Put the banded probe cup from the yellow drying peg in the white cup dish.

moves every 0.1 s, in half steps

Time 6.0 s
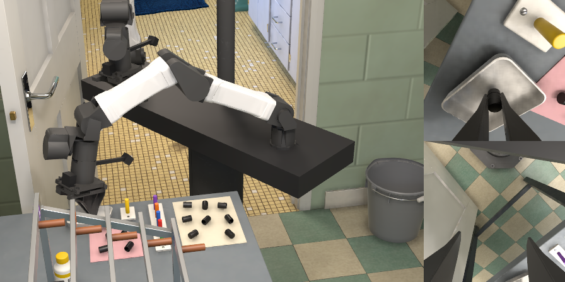C529 R445708679501600500574500432075 L423752605480596481574502432015

hold
hold
L505532505
L500500500500500500500
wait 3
L500502502500500500516
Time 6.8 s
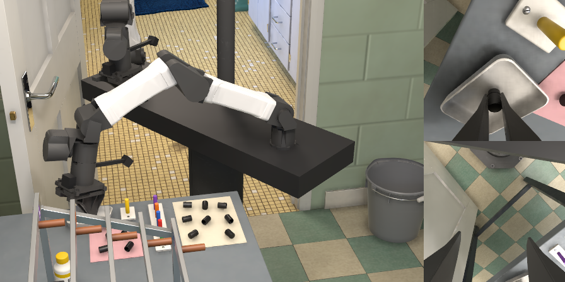C529 R445708679501600500574500432075 L423752604480596481574502432019

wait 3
L500500500
L498480502
L493452503498498502500
L493422503497498504500
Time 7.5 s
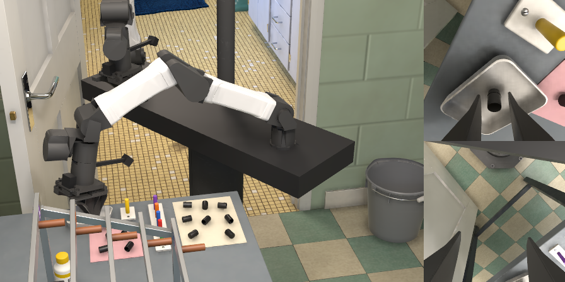C529 R445708679501600500574500432075 L423751605481596481574502432031

L493394503
L508380510
L525370517496500507540
L537378521496500507540
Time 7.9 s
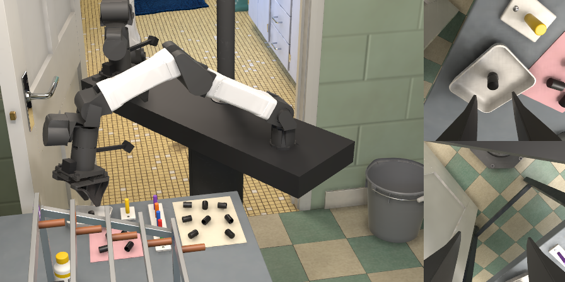C529 R445708679501600500574500432075 L425740605479596481574502433050

L544402525497500506535
L537440521
hold
hold
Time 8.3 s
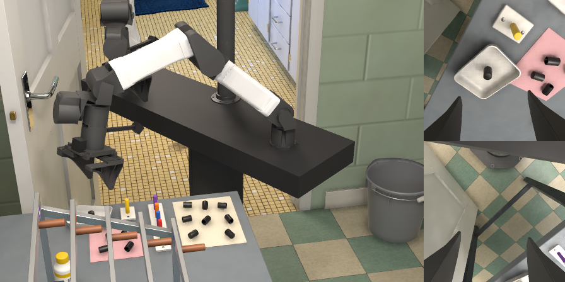C529 R445708679501600500574500432075 L430730608478596480574503432075

hold
hold
hold
hold
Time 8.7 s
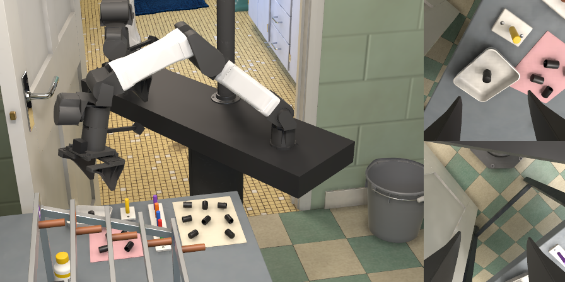C529 R445708679501600500574500432075 L431731608479596481574502432075

hold
hold
hold
hold
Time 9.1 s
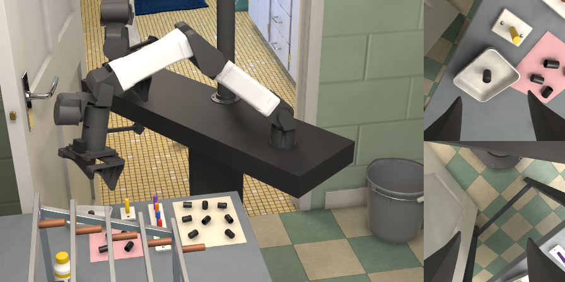C529 R445708679501600500574500432075 L431731608479596481574502432075

done
